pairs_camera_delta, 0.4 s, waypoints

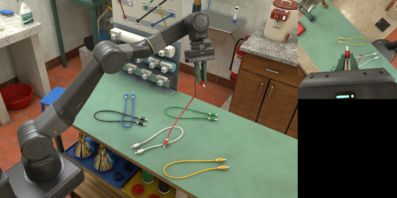R 212 -81 1136, 11 97 22, -96 17 -24, 15. Base. Camera 979, 2 -80 -60

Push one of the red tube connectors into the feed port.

position x=-32 y=-89 z=-18 rotation rx=-0.8 ry=-22.1 rz=-17.0 grip=-14 | base forward=+0 left=+0 turn_left=+0.0
